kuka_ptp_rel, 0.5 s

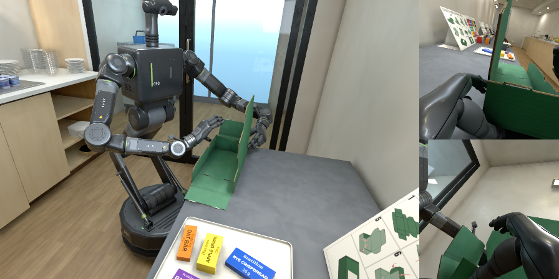R joints 36 36 -68 96 7 37 42, 396 48 122, 19 93 -32, 8 31 95, 96, tips 20 -13 123, 21 104 125, 4 104 125, -12 104 121, -28 102 103. L joints 38 37 -36 69 114 -64 -28, 505 154 55, -32 -71 -63, -80 56 -22, 79, tips 15 -4 126, 22 -99 125, 6 -96 125, -10 -40 62, -21 -40 57. Torso joints 298. Base. Camera 1021 -748 557, -57 69 -43, 75 66 5

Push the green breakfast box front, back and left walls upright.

R: PTP_REL {A1 1.03, A2 -0.53, A3 -0.66, A4 -1.69, A5 -0.42, A6 2.30, A7 0.99}
R: GRIP(86.1)
R: SET_thumb({thumb_x -4.9, thumb_y 4.5, thumb_z 0.9})
L: PTP_REL {A1 -1.65, A2 -0.89, A3 0.99, A4 -1.47, A5 3.80, A6 0.78, A7 11.23}
L: GRIP(62.2)
L: SET_middle({middle_x 0.0, middle_y 0.9, middle_z 0.0})
L: SET_ring({ring_x 0.1, ring_y -1.0, ring_z 0.1})
